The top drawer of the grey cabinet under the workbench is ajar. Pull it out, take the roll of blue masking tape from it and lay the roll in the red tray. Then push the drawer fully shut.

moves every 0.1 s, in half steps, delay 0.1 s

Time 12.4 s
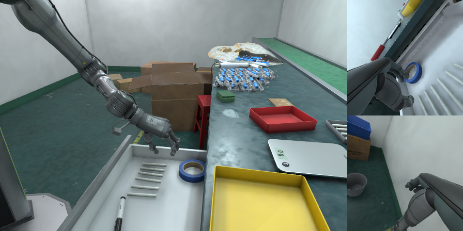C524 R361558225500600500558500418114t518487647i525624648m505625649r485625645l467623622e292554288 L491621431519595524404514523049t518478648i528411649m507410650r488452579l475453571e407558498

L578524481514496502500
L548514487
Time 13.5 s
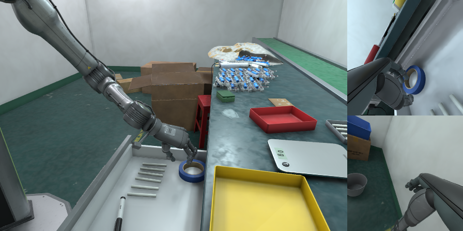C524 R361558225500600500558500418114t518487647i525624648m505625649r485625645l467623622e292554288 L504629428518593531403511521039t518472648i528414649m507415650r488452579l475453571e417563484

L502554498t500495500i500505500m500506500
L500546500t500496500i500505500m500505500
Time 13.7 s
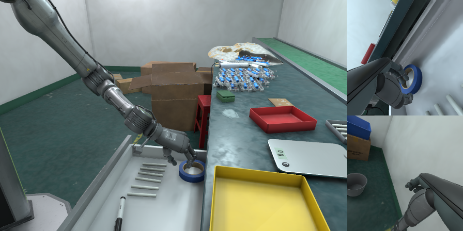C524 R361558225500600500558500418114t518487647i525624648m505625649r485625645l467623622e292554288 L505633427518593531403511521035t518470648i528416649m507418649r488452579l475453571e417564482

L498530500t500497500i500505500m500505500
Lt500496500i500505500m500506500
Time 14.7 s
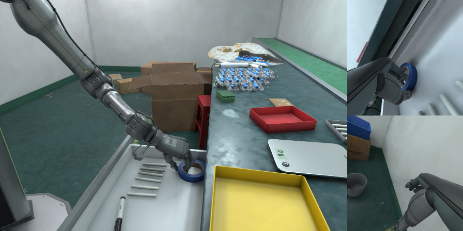C524 R361558225500600500558500418114t518487647i525624648m505625649r485625645l467623622e292554288 L505638427518593531403511521014t517462648i528430649m508430649r488452579l475453571e415566479

Lt503477493i498508497m499510496
Lm499510496r500500496l501499497
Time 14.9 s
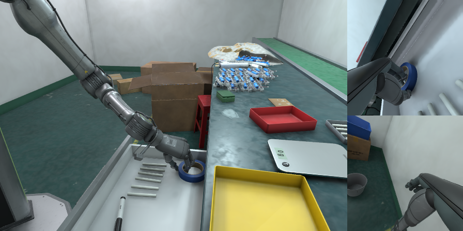C524 R361558225500600500558500418114t518487647i525624648m505625649r485625645l467623622e292554288 L505638427518593531403511521012t517460648i528430649m507431649r488452577l475453569e415566479

Lt503480493i498509496m500511495r500500497l501499497
Lr500500497
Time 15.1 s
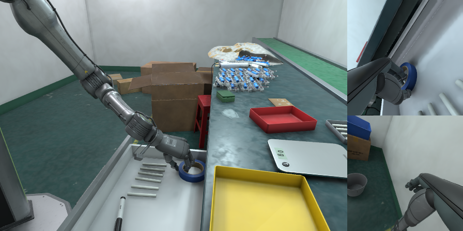C524 R361558225500600500558500418114t518487647i525624648m505625649r485625645l467623622e292554288 L505638427518593531403511521011t517459648i527430649m507431649r488452574l475453567e415566479

L498494500i499509497r500500497l500500497
L494476500r500499497l500500497
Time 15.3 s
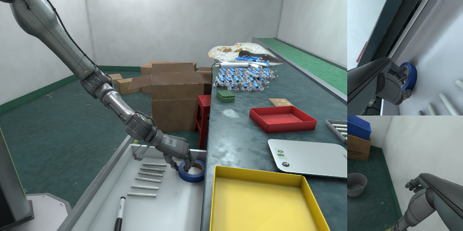C524 R361558225500600500558500418114t518487647i525624648m505625649r485625645l467623622e292554288 L505638427518593531403511521011t518459648i527430648m508430649r488452572l475452566e415566479

L488452502
L478420504t501481493r500499497l500499497
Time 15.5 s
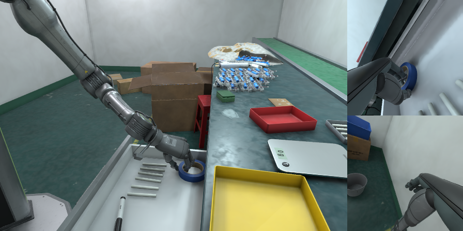C524 R361558225500600500558500418114t518487647i525624648m505625649r485625645l467623622e292554288 L504636427518593531403511521011t518459648i528430649m508430649r489452571l475452564e415565481

L468394507
L464374513r499499497
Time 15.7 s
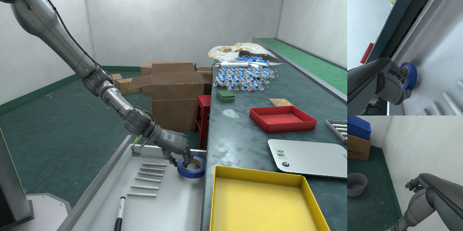C524 R361558225500600500558500418114t518487647i525624648m505625649r485625645l467623622e292554288 L503629428518593531403512521011t518459648i528430649m508430649r489451569l474452562e416563485

L466364519l500499499
L477356528500502500500
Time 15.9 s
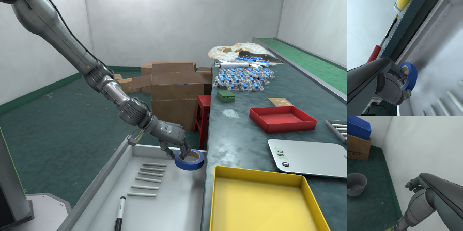C524 R361558225500600500558500418114t518487647i525624648m505625649r485625645l467623622e292554288 L500619429518593531403512521011t518459648i528430649m508430649r488451567l474451561e417559490

L487352536500504500500r500498499l500499499
L495352542502506500500
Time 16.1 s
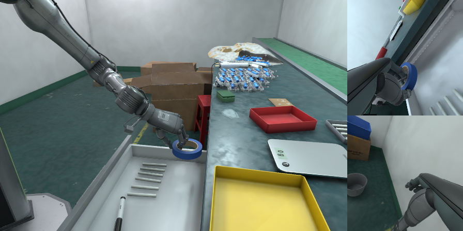C524 R361558225500600500558500418114t518487647i525624648m505625649r485625645l467623622e292554288 L499608431519593530403512522011t518459648i528430649m508430649r488450567l474450561e421552497

L499356544502506500500
L505364542502506502500
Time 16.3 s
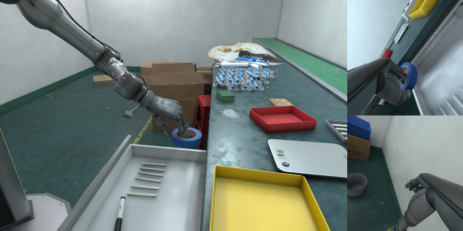C524 R361558225500600500558500418114t518487647i525624648m505625649r485625645l467623622e292554288 L499597435519593530404512524011t518459648i528430649m508430649r488449567l474450560e428541504

L513376540502506502500
L523386536500506502500
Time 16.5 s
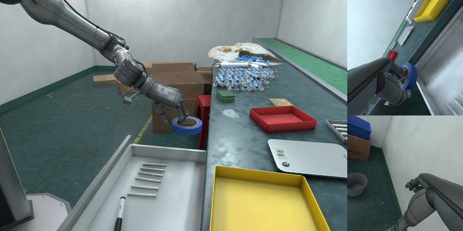C524 R361558225500600500558500418114t518487647i525624648m505625649r485625645l467623622e292554288 L499590437520593530404512525011t518459648i528430649m508430649r488449567l474450560e431535507

L547398533500506500500
L569406531500508500500
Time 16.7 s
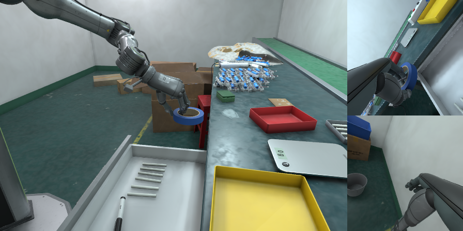C524 R361558225500600500558500418114t518487647i525624648m505625649r485625645l467623622e292554288 L501582440520593530404512527011t518459648i528430649m508430649r488449567l474450560e438520511

L599422526500508500500
L620438522500510500500
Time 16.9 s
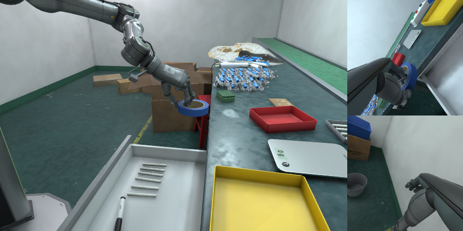C524 R361558225500600500558500418114t518487647i525624648m505625649r485625645l467623622e292554288 L509574443520593530405512529011t518459648i528430649m508430649r488449567l474450560e448496513

L636450517500510500500
L644458515500510498500
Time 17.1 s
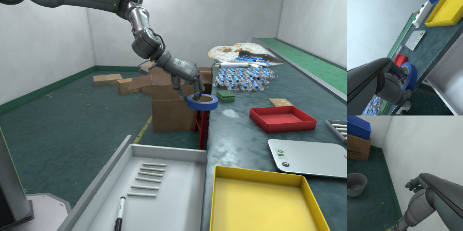C524 R361558225500600500558500418114t518487647i525624648m505625649r485625645l467623622e292554288 L516571444520593529406511531011t518459648i528430649m508430649r488449567l474450560e451490511

L646460515500510498500
L646462515500510498500
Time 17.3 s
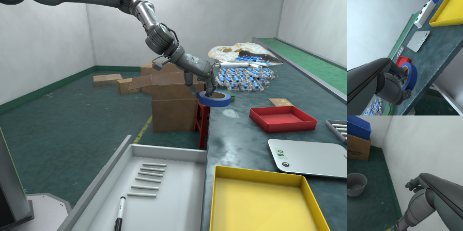C524 R361558225500600500558500418114t518487647i525624648m505625649r485625645l467623622e292554288 L527568445521593529406511534011t518459648i528430649m508430649r488449567l474450560e454484509

L646462515500512498500
L646462515500512496500
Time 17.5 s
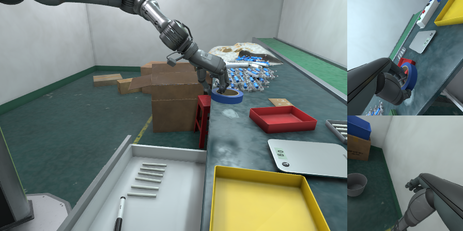C524 R361558225500600500558500418114t518487647i525624648m505625649r485625645l467623622e292554288 L539565446521593529407510536011t518459648i528430649m508430649r488449567l474450560e456484507

L646464515498512496500
L646464515498512496500
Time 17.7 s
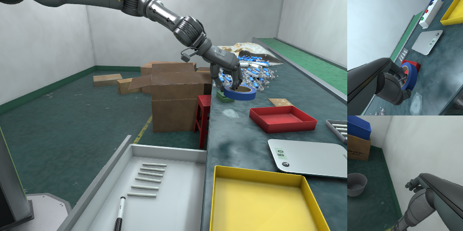C524 R361558225500600500558500418114t518487647i525624648m505625649r485625645l467623622e292554288 L550563447522593528408510539011t518459648i528430649m508430649r488449567l474450560e458487504

L642466515500512496500
L638468513500510498500
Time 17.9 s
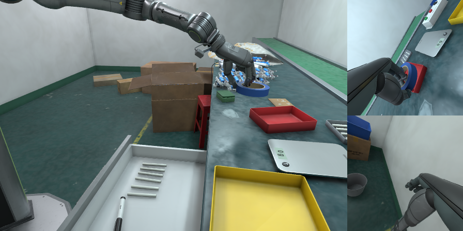C524 R361558225500600500558500418114t518487647i525624648m505625649r485625645l467623622e292554288 L562560448523594527410511541011t518459648i528430649m508430649r488449567l474450560e460491500

L626472512500510498500
L614474510500508498500
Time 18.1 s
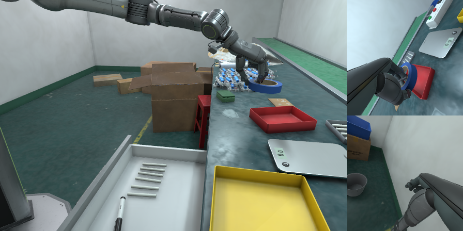C524 R361558225500600500558500418114t518487647i525624648m505625649r485625645l467623622e292554288 L573557449524594526411511544011t518459648i528430649m508430649r488449567l474450560e463496494

L600478508500508496500
L588480506500508496500
